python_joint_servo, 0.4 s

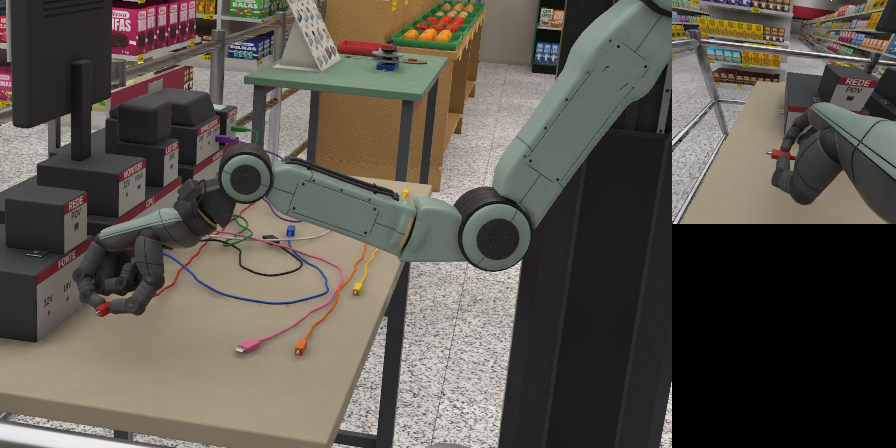R joints 75 23 84 0 -60 41, 304 -668 60, 46 -15 -88, -28 -96 2, 0, tips 23 42 128, 27 68 131, 8 53 76, -14 51 68. Torso joints 654. Base. Camera 1489 -181 574, -95 -15 -28, -18 98 7
arm.servo_j([1.307, 0.395, 1.468, 0.008, -1.055, 0.715])
arm.gripper.move(0.000)
arm.move_thumb(0.023, 0.042, 0.128)
arm.move_index(0.027, 0.068, 0.131)
arm.move_middle(0.008, 0.053, 0.076)
arm.move_ring(-0.014, 0.051, 0.068)
torso.move(0.654)
base.move(0.000, 0.000, 0.000)

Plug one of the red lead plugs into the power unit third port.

arm.servo_j([1.178, 0.324, 1.778, -0.285, -1.337, 1.079])
arm.move_thumb(0.026, 0.062, 0.117)
arm.move_index(0.029, 0.048, 0.118)
arm.move_middle(0.008, 0.055, 0.076)
